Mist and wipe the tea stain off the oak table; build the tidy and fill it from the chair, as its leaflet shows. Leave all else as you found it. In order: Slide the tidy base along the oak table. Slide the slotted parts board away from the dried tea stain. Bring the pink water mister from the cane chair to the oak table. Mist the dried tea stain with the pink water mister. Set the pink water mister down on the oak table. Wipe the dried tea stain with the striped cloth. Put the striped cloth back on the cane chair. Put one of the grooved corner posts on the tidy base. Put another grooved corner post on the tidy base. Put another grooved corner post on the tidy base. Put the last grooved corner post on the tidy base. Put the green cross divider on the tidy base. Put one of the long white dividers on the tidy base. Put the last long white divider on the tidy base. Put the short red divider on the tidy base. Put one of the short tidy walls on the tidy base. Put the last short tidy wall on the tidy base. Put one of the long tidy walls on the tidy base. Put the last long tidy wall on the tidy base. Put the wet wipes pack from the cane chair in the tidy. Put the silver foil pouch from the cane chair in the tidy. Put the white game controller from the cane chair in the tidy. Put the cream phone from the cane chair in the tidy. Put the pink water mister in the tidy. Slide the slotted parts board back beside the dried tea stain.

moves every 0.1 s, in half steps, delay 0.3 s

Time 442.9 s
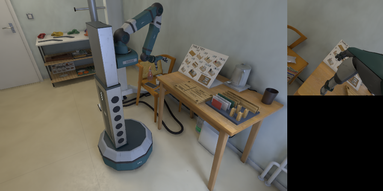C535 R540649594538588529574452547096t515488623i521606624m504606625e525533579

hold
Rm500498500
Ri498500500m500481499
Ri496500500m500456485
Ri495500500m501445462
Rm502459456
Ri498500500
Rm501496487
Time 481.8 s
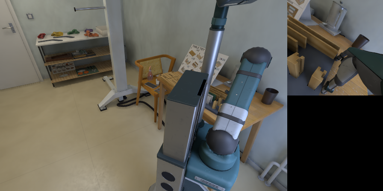C535 R659679470487597520582499557065t514490623i516595627m506544574e611561395

R468500526508502504500
R468500524508502506500t503500500
R468500524508504506500
R470502522508504506500t504501500i500499500
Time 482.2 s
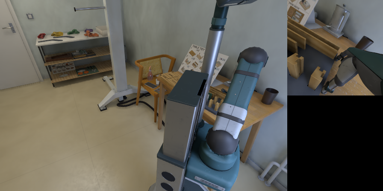C535 R653679475484596524582499558064t514490623i516594626m506544574e608562398

R470502524510504506500t505501500
R472500524510506506500t506502500
R472500524510506508500t507503501i501498501
R472502522512506508500t508502501
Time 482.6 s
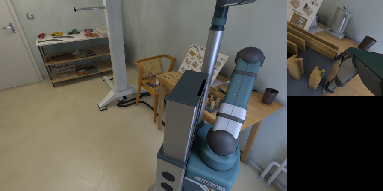C535 R648679479481594529583499556064t513490623i516595626m506544574e607562399

R474502522514508508500t509502501
R476502520514508508500
R478502520514508508500t509501501
R482500516512508508500t510500500i500504499
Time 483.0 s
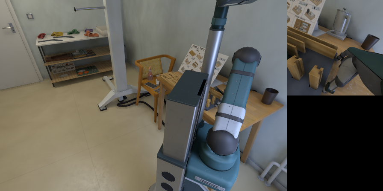C535 R642679484478591536585499553062t512492623i516594627m506544574e605563401

R488496510510506506500i499509498
R498482496508506504500i499510498
R508462484504506502500t508501500
R512430480t507501501
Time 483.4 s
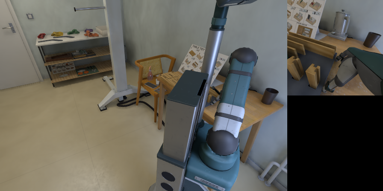C535 R636679489475585546588499548062t515493623i516595626m506544574e603564403

R512404484500504500500t497497501
R508392486t493496500
R506398488500502500500
R504434492
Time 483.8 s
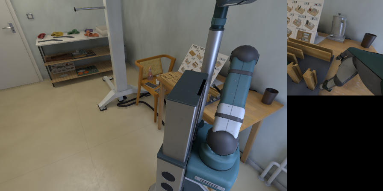C535 R638669486476584549589499546064t523493624i515602625m506544574e600556395

R502474498
hold
hold
hold
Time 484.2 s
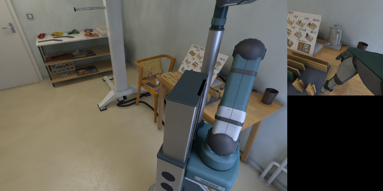C535 R639652484477584549590499544068t516490624i515602625m506544574e596550386

Rm500500501
Rt499499500i502503499m500501511
Ri505504499m499514534
Rt500499499i507504499m499537546
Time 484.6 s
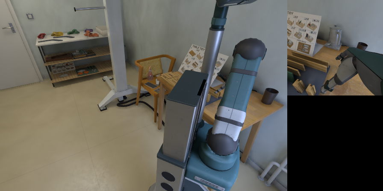C535 R639652484477584549590499544068t516490624i515602625m506544574e596550386

Rt500499500i506504499m501557537
Rm502544517
Ri502503499m501526502
Rm500512499
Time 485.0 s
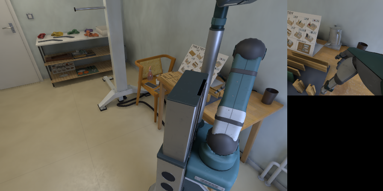C535 R639652484477584549590499544080t515489623i521603625m505566617e596550386

Rm500507500
hold
hold
hold
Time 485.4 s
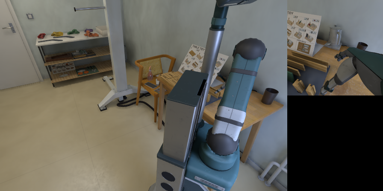C535 R639652484477584549590499544096t515488623i524604625m506604625e596550386

R528500470500508500500t500516502i500488501m500488500
R553500441500516500500
R565498427500520502500t500514501i500490500m500489500
R565500427500520500500t500509499i500492499m500488500
R563500425500520500500t500509499i500491499m500488500
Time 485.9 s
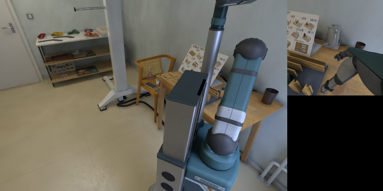C535 R644652479479584550592499540081t515500625i524594626m506597625e597549383

R563500421498520500500t500504500i500491500m500490500
R559500417498520500500t500504500i500495500
R557500415498520498500t500504500i500499500m500499500
R555500415500520498500t500511499i500496500m500496499
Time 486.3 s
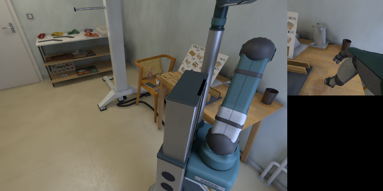C535 R655652466485584553596500528061t515509624i524585625m506585626e598548379

R551500419500520500500t500502500i500498500m500497500
R533500448t500498500i501500500m500499500
R516500478498504500500i500502500
Rm500502500
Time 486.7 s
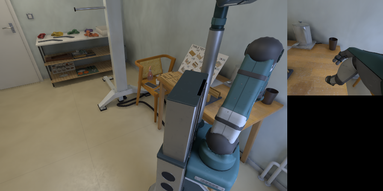C535 R667652449493584554599499514049t515516624i524580625m506581625e599546372

Rm500501500
hold
hold
B500500501
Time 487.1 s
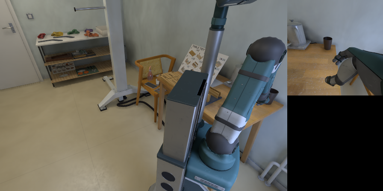C535 R670652444495584554599499510053t515513624i524581625m506581625e599546370

B499500505
B498500510
B496500516
B495500521
B494500526
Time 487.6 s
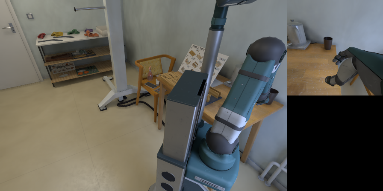C535 R669652446494584554599499511054t515513624i524581625m506581625e599546371

B492500531
R498500500 B491500536
B490500541
B489500546
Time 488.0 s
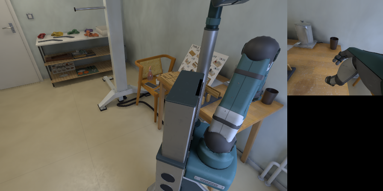C535 R660652454490584553598499519054t515513624i524581625m506581625e595546374

B488499551
B487499556
B486499559
B485499562
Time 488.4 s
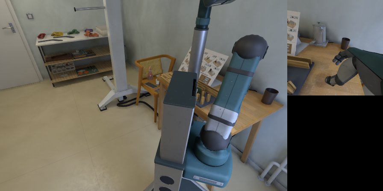C535 R645652466485584552596499529054t515513624i524581625m506581625e591546379

B484499566
R498498502 B483499570
B482499574
B482499577
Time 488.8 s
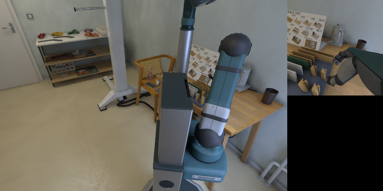C535 R615652482475584548588499548054t515513624i524581625m506581625e578546387

B481499579
B480498581
B480498584
B480498586
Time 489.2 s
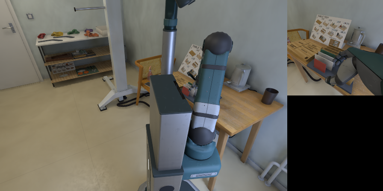C535 R579652494465584541575500566054t515513624i524581625m506581625e565546392

B479498587
B478498588
B478498589
B479498589
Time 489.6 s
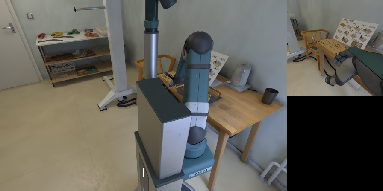C535 R537652496455584531556500583054t515513624i524581625m506581625e548546394

B479498589
B478498590
B478498589
R500500498 B479498589
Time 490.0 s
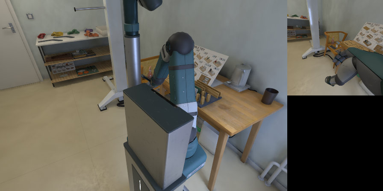C535 R493652488449584518533500594054t515513624i524581625m506581625e531546392

B479498588
B479498586
B480498584
B480498583
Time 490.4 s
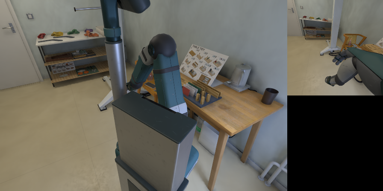C535 R458652471446584506511500599054t515513624i524581625m506581625e518546387

B481498580
B481498577
B482498575
B483498572
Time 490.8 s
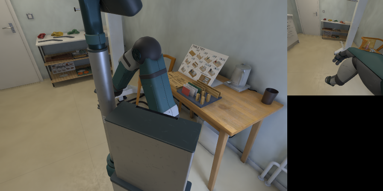C535 R422652441447584491483500599054t515513624i524581625m506581625e501546375

B484498568
B484498565
B485498561
R500500500 B487498557
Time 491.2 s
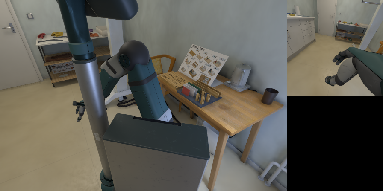C535 R401652412450584480463500593054t515513624i524581625m506581625e492546364

B488498552
B489499548
B489499544
B491499540
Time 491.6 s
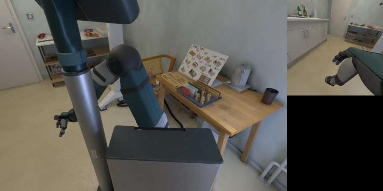C535 R390652389453584473449499586054t515513624i524581625m506581625e488546356

B492499535
B493499530
R502500502 B494499525
B496499519
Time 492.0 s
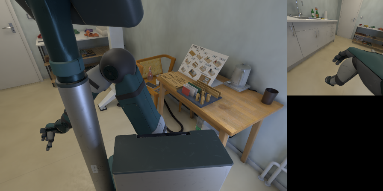C535 R383652368457584467439499579054t515513624i524581625m506581625e484546348

B497499514
B498499510
R500498500
B503499502
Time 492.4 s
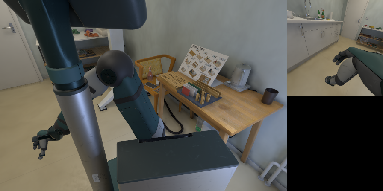C535 R381652358459584465434499575054t515513624i524581625m506581625e483546343

B506499502
B510499504
B514499506
B518499508
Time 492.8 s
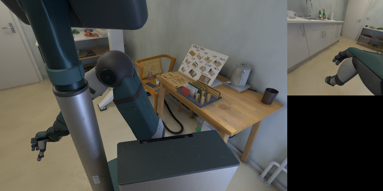C535 R381652358459584464433499575054t515513624i524581625m506581625e483546344

B522499510
B526500512
B529500514
B533500516
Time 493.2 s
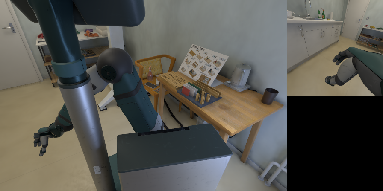C535 R380652363459584464433499575054t515513624i524581625m506581625e482546348

B537501517
B540501518
B544501517
B547501516
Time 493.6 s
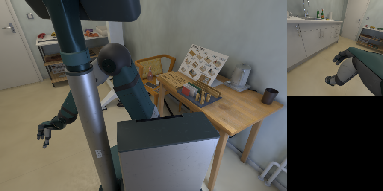C535 R377652376460584464432499574054t515513624i524581625m506581625e479546363

B550502517
B553502516
B556502515
B559502514
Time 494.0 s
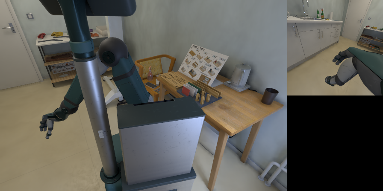C535 R373652389461584463431499572054t515513624i524581625m506581625e476546377

B562503514
B565503513
B567503511
B568502510
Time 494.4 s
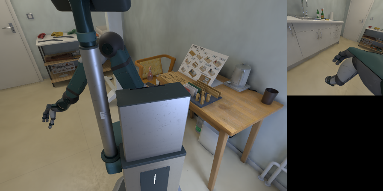C535 R367652407462584461428499569054t515513624i524581625m506581625e471546398

B570502510
B572502510
B574502511
B575502510
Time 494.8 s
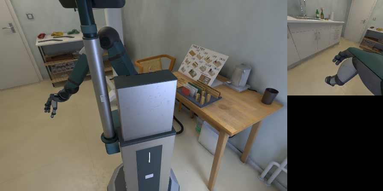C535 R358652432464584460425499566054t515513624i524581625m506581625e461546430

B577502511
B578502511
B578502511
B578501511
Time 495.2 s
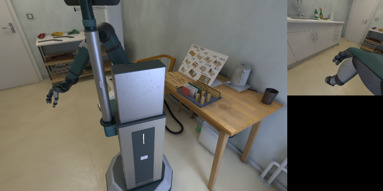C535 R350652453465584459423499563054t515513624i524581625m506581625e454546451

B579501511
B580501512
B580502513
B579501513
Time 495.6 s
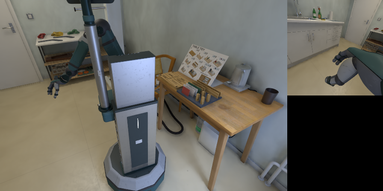C535 R337652483467584457420499560054t515513624i524581625m506581625e440546489

B579501511
B578501511
B577501513
B576501512
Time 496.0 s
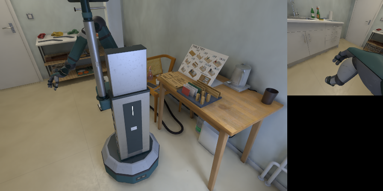C535 R326652505469584456418499557054t515513624i524581625m506581625e430546511

B575501512
B574501511
B572501511
B571501511
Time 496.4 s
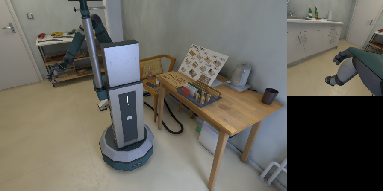C535 R313652529470584455416499554054t515513624i524581625m506581625e417546539

B569501510
B566500509
B563500509
B562500511
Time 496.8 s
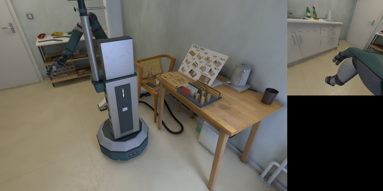C535 R300652551472584454414499551054t515513624i524581625m506581625e403546566

B559501511
B556500510
B553500508
B550500508
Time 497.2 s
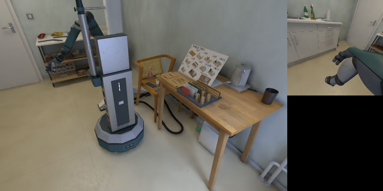C535 R288652571473584453412499548054t515513624i524581625m506581625e391546589

B547500509
B544500508
B540500508
B537500507
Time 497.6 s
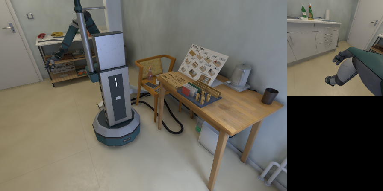C535 R277652588475584452411499546054t515513624i524581625m506581625e377546611

B533500506
B529500506
B525500505
B522500504
